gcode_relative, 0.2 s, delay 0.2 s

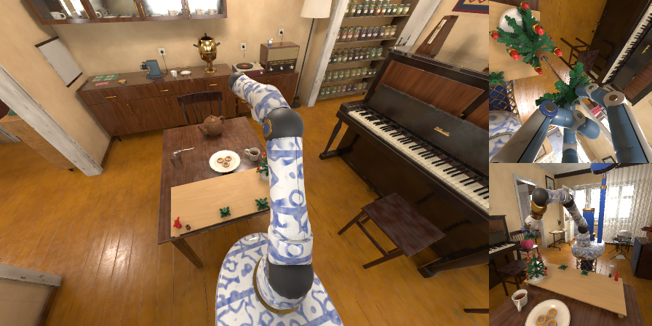R 556 -195 347, -25 -60 -76, -28 -71 65, 26, tips 0 28 102, 15 8 146, -16 8 147. Base. Head -18 47. Camera 16 126 778, 65 -21 -73, -31 -95 0

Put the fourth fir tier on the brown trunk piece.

G91 G1 X0.3 Y0.2 Z-35.5 A0.0 B0.0 C0.0 S11.2
